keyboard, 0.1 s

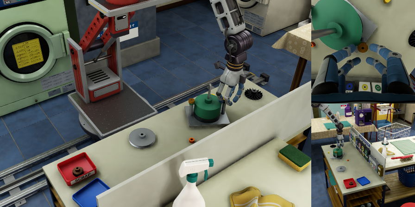R 294 815 1079, 0 100 0, 74 0 68, 31, tips 18 -24 147, 18 23 147, -18 15 144, -18 -14 144. Base. Camera 911, 0 61 79, 100 0 0

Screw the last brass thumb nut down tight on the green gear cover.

> d2 w3 q11 x1 middle 0 1 0
